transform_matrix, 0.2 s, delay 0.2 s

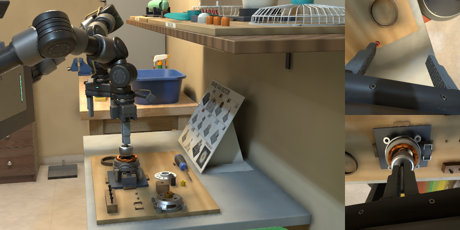R 544 -50 150, 1 0 -100, 50 -87 0, 8. L 397 173 177, 0 0 -100, -95 32 0, 89. Base. Camera 915 -1448 558, -15 96 -22, 99 15 -1
right matrix: 0.865 0.501 0.006 0.544 0.501 -0.865 0.004 -0.050 0.007 0.000 -1.000 0.150; gripper: 0.008
left matrix: -0.317 -0.948 0.000 0.397 -0.948 0.317 -0.003 0.173 0.003 -0.001 -1.000 0.177; gripper: 0.089
base: 0.000 0.000 0.000

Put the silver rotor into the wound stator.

right matrix: 0.865 0.501 0.006 0.544 0.501 -0.865 0.004 -0.051 0.007 0.000 -1.000 0.141; gripper: 0.000
